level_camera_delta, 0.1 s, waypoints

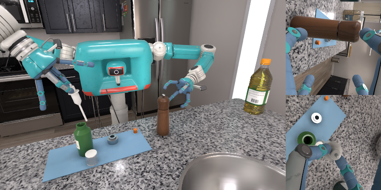R -218 146 439, 55 81 21, 36 -1 -93, 13, tips 0 -14 123, 93 0 111, 0 13 123, -92 0 112. L 133 274 662, -67 30 -68, 35 -67 -65, 97, tips 0 56 123, 55 0 123, 0 -55 123, -55 0 123. Base. Camera 410, -1 37 93, 100 3 0

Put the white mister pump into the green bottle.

R491515524495500512497t500501500i501500499m500499500r496500497 L500501499500500499499t500500499i500500500m500500500r500500500 B500500501
